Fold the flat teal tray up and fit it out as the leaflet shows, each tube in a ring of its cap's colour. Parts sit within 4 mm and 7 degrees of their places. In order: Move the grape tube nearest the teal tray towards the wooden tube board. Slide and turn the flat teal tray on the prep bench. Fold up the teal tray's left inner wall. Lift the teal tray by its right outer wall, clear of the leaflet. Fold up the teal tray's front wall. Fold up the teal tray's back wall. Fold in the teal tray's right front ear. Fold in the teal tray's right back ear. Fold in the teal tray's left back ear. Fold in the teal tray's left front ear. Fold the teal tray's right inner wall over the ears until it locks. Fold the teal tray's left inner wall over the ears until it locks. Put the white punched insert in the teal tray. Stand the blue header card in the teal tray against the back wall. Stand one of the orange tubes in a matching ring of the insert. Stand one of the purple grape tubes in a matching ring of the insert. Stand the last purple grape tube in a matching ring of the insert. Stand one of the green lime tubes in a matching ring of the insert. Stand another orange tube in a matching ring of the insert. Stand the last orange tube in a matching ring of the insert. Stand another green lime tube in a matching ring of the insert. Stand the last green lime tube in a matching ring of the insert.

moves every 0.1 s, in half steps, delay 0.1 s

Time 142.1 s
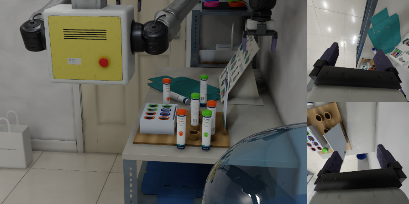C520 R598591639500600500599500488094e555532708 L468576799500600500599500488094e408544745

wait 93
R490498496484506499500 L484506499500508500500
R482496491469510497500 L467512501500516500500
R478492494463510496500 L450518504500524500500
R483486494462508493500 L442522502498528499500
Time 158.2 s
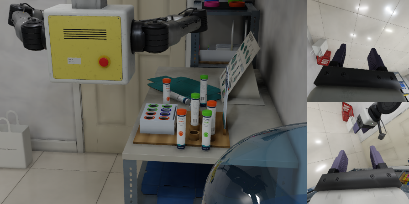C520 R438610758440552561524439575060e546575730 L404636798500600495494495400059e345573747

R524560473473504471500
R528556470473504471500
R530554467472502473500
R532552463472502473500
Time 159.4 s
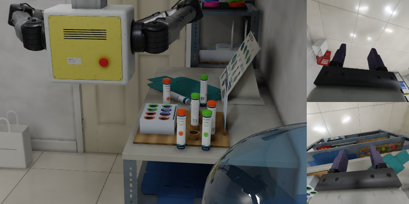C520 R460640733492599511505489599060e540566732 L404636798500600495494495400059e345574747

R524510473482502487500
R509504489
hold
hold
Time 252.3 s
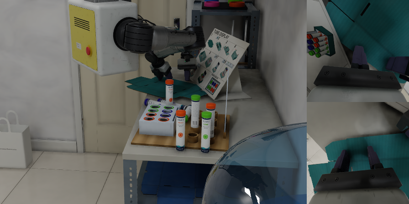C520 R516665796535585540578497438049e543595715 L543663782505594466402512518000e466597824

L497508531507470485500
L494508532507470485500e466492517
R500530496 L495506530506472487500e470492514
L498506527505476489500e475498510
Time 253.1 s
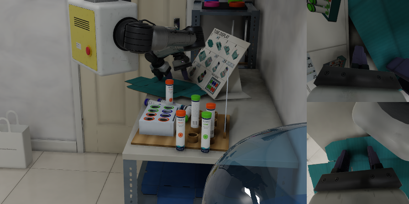C520 R515665796535585540578497438049e543595716 L543665792528593478404527489000e457595829

hold
hold
hold
hold
hold
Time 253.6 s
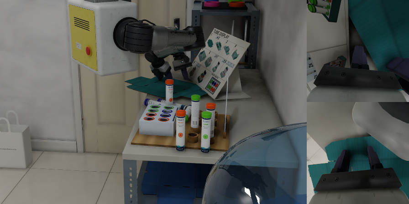C520 R515665796535585540578497438049e543595716 L543665792528593478404526489000e457595829

L496504495
hold
hold
L497502498
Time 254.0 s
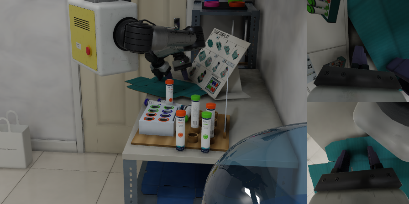C520 R515665796535585540578497438049e543595716 L543665792528593478404526489000e457595829

hold
hold
hold
hold
hold
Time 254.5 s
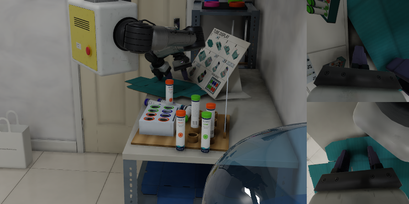C520 R515665796534585540578497438049e543595715 L543665792528593478404526489000e457595829

hold
hold
hold
hold
hold
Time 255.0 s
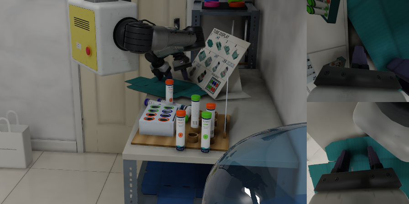C520 R515665796534585540578497438049e543595715 L543665792528593478404526489000e457595829

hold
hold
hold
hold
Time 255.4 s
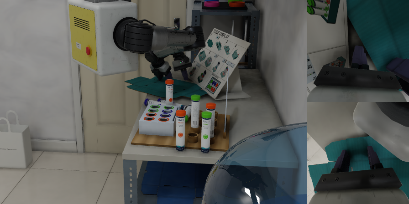C520 R515665796534585540578497438049e543595715 L543665792528593478404526489000e457595829

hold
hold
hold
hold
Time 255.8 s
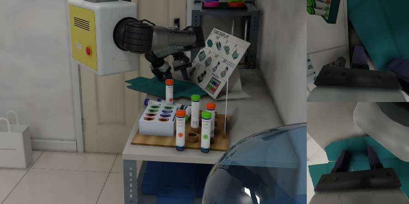C520 R515665796535585540578497438049e543595716 L543665792528593478404526489000e457595829

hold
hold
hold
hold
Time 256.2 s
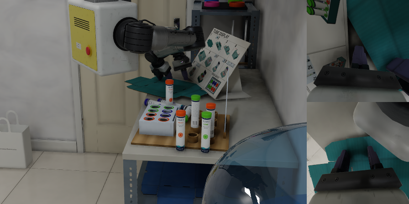C520 R515665796534585540578497438049e543595716 L543665792528593478404526489000e457595829

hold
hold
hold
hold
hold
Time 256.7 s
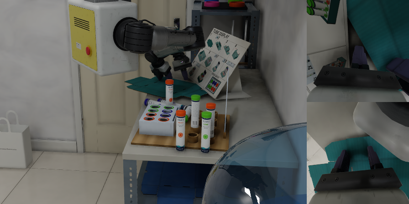C520 R515665796534585540578497438049e543595715 L543665792528593478404526489000e457595829

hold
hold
L502506508500492496500
L510510518501484491500
L516508517
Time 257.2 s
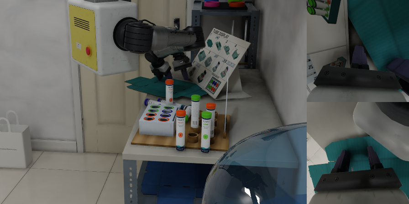C520 R515665796534585540578497438049e543595716 L544666794531593479405529485000e456596829

L519504507502498497500
L520502503504504498500
L522502502504506498500
L528502503504506498500
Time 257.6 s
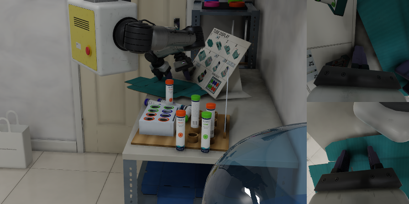C520 R516665796535585540578497438049e543595716 L546666796533592481406531484000e458596828

L531504503506506499500
L531504500506506499500
L535502500505508496500
L541500502505508496500
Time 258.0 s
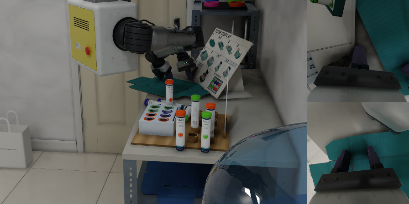C520 R516665797536584540578497437049e543595715 L550667797531593483405530488000e462597826

R496530488496498502500 L542502500505508496500
L542502500504508493500
L539502501506510494500
L540502499506510494500
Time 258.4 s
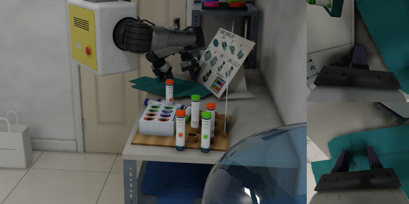C520 R517665797536584540577498436049e543595715 L555667798531594484405530493000e467597824

L543500499506510494500
L542502497
L540502496503508495500
hold
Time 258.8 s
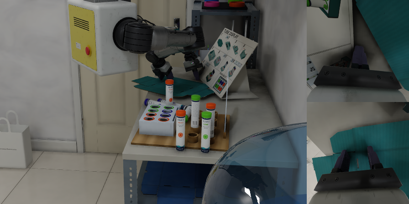C520 R517665797536584540577498436048e543595715 L560667798530594486405531499000e471598822

hold
hold
hold
R492530490
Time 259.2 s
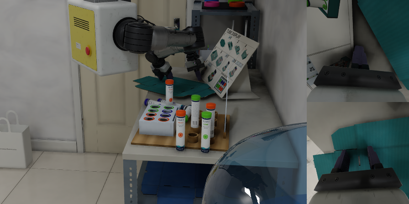C520 R517665796536584540577497436049e543595715 L562667798531594487405531500000e472598821

hold
hold
hold
hold
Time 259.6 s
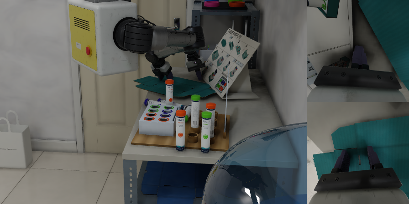C520 R517665796536584540577497436049e543595715 L562667798532594487405532501000e472598821

hold
hold
hold
hold
hold
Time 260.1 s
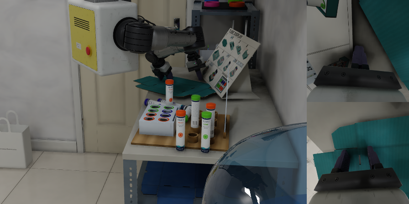C520 R517665796536584540577497436049e543595715 L563667798532594486405532501000e472598821

hold
L502504497
hold
hold
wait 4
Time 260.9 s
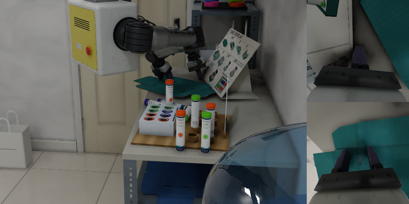C520 R516666796536585540577497437049e543595715 L563667798532594486406533501000e472598821

hold
hold
hold
hold
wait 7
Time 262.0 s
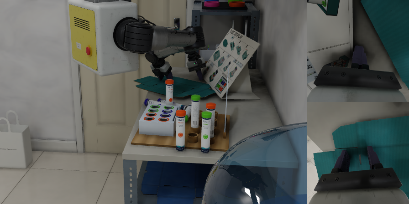C520 R516666796535585540577498437049e543595715 L563667798532594486406533501000e472598821

hold
hold
hold
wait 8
R493510496 L488500500488496504500
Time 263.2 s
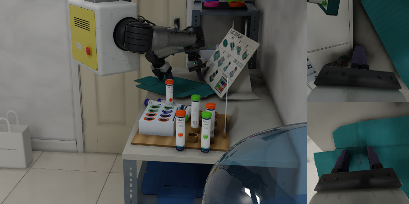C520 R516666796535585540577498437049e543596715 L563667798532594486406533501000e472598821

R494494501497496501511 L479498503476492509500e486502508
R501486510497488501500 L475498513475490510500
R512484519500480500500 L481498523481492507500
R520488524500472500500 L489500533491496504500
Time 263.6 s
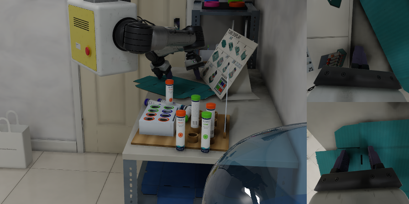C520 R516663798531585542582497443060e544594715 L559666801528592473404526490000e469599822

R520496524500468500500 L493502538
R517500525502466501500 L493504538
R517500525501466503500e509494494 L493504534
R517500525501466503500e506494499 L497502520
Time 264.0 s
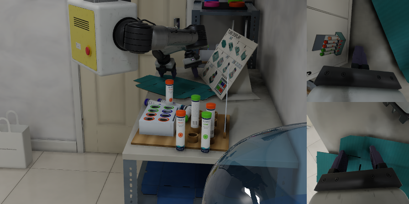C520 R520662804519585548594498465060e546593714 L558666809528592472404526490000e467600823

R519500526501466503500
R517500525499464502500 L500502500
R516500524500466500500
R515504521502468501500
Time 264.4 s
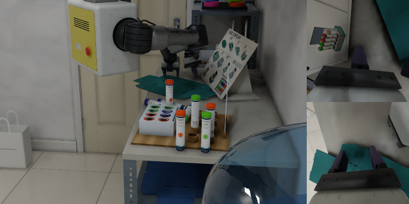C520 R524662809505586551600500490060e546593713 L558666809528592472404526490000e467600823

R513510517502472501500
R508518510500484500500
R500526504
R498528499e492512502
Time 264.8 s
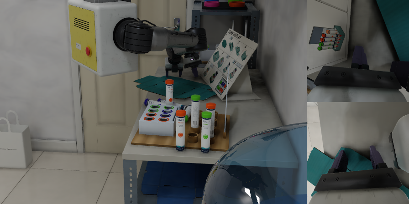C520 R526665812498585552600500503059e545597713 L558666809528592472404526490000e467600823

R498528496e494510499
R497532493e495514497 L506502501
R496540491499500497500e494520499 L513502501
R496540491 L519502500501502498500
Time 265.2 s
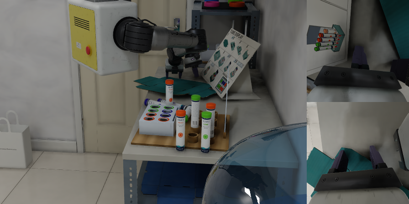C520 R526666812496585553600502504060e546598712 L560666810528592472404526490000e469600822

L517502499504504498500
L517504496504504498500
L517502499504502498500
L520502498504502498500
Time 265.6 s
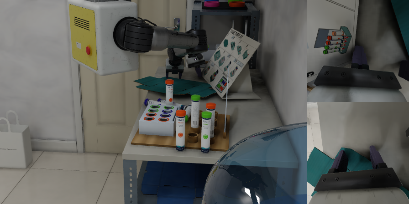C520 R526666812495585553600504504059e546598712 L563667811528592474404527493000e472601820

L527500498505504496500
L533500499506504494500
L539498498505504491500
L546498498505506491500
